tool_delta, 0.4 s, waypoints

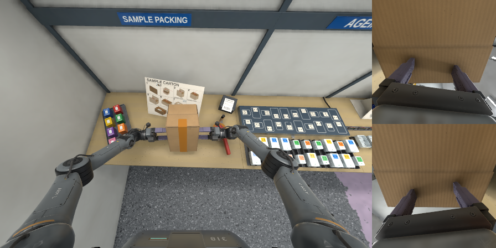R 87 767 258, -100 0 0, 0 99 -14, 93. L -125 764 254, 100 0 5, 0 -99 14, 94. Base. Head 0 67. Camera 1731, 0 92 39, 100 0 0

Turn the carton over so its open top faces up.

R500497503496487421500 L499502505504486579500 B500500500
